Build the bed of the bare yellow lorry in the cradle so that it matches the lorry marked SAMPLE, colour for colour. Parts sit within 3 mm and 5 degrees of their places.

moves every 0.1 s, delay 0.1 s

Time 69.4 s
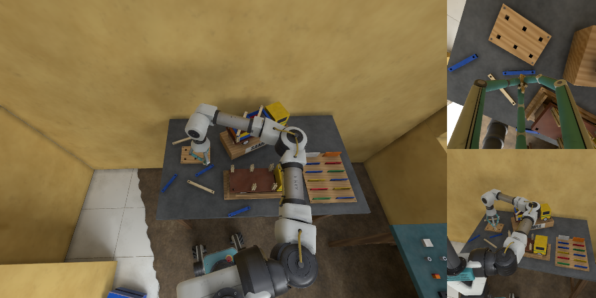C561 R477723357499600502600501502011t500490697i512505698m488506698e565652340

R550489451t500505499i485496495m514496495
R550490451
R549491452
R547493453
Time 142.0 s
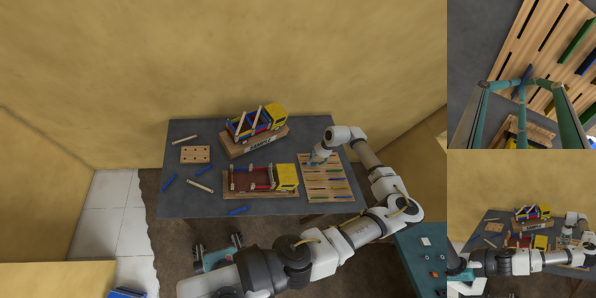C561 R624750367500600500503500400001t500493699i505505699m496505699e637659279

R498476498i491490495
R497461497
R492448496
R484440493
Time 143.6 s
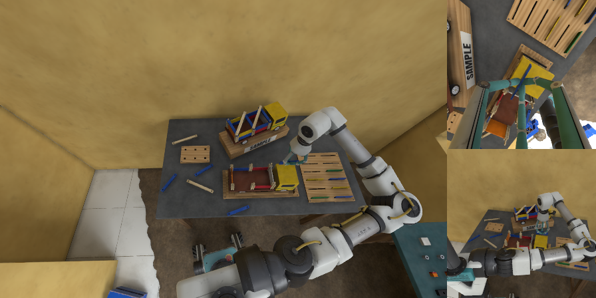C561 R575707346501600502503502400001t500492700i506503699m496503698e635657283

R436489473i494490497m506488496
R436489473500500500500
R436492472
R436493472e468506545
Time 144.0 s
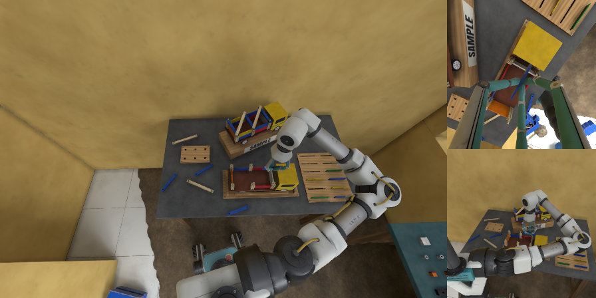C561 R554704338501600502503502400001t500491700i506503699m496503698e629660296

R437497472e466498543
R438503473e467490539
R446511476e469492532
R458519481
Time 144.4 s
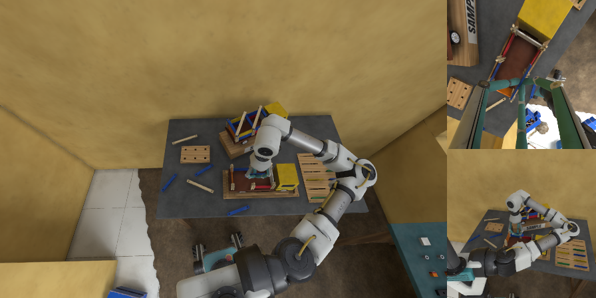C561 R533704329501600502503502400001t500491700i506503699m496503698e616660313

R472521487500500501500
R485519493
R494513497
R498507498
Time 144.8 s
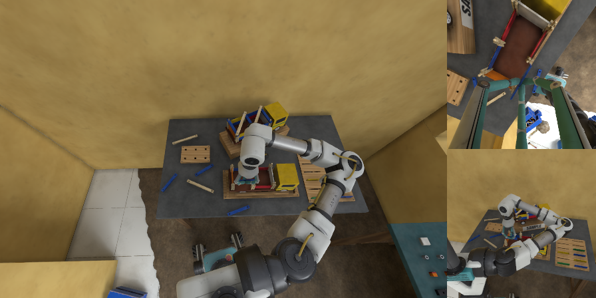C561 R524711325501600502503502400001t500491700i506503699m496503698e609661320

hold
hold
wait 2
R499500498502501500500
R499501497504501500500
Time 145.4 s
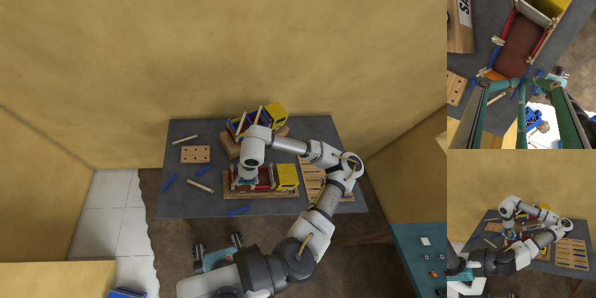C561 R524712325500600502503502400001t500491700i506503699m496503698e609662320

R499503497504501500500t500514494m505489496
R499504498
R499505499
R499506499
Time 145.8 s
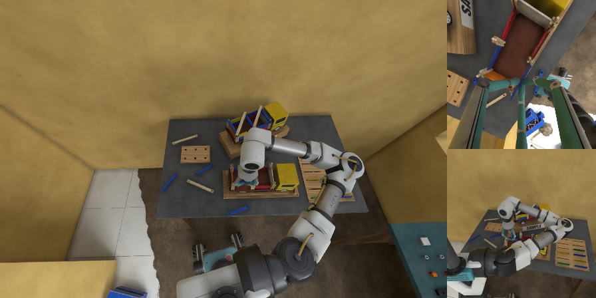C561 R524713325500600506502506400001t500491700i506503699m495503698e609662320

R499506498
R499506498
R499505499
R499505499
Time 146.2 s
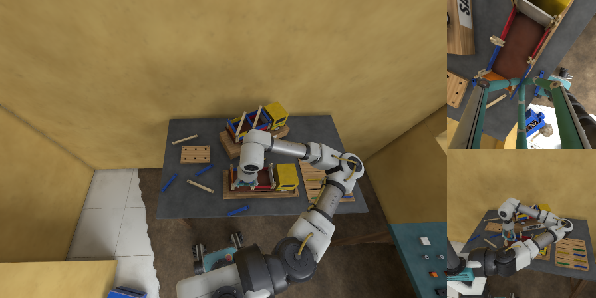C561 R524716325500600506502506400001t500491699i505503699m495503698e610663319

R499505499
R500506498
R500506498
R500506498
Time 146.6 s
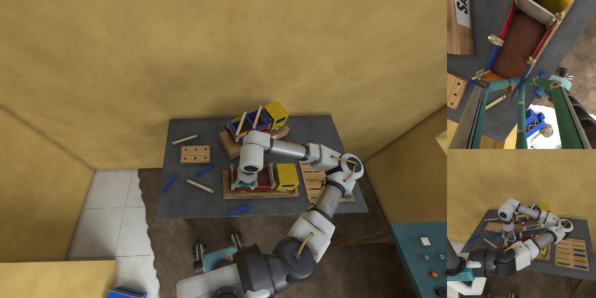C561 R524718325500600506502506400001t500491699i505503699m495503698e610664319

R499505499
R499505499
R499505499
R499505499
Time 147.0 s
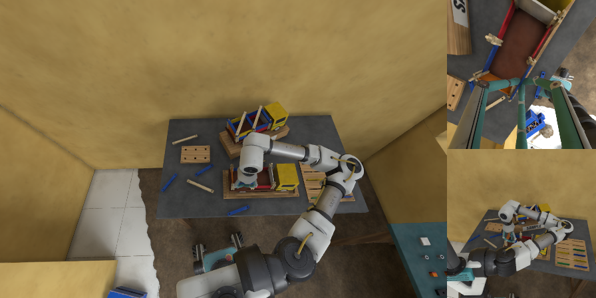C561 R524720325500600506502506400001t500491699i505503699m495503698e610665318

hold
hold
hold
R499499498
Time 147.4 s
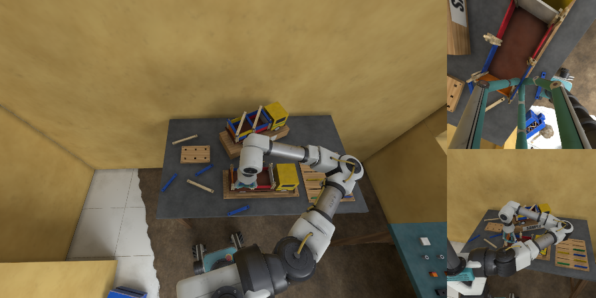C561 R524722325500600506502506400001t500491699i505503699m495503698e610666318

R499501498e502506499
R499506499499500500500e504508498
R500513499498499500500
R500520500
R500525498t500509497i496494497m503493498
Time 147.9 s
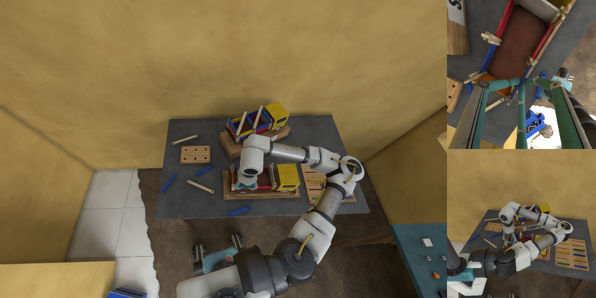C561 R524722323500600505502505400001t500491699i505503699m495503698e611666317

R499523498t500502499i499499499m501498499
R499517499t500499500i501500500m499500500
R499509499t500499500i501501500m499501500
Rt500499500i502501500m498501500
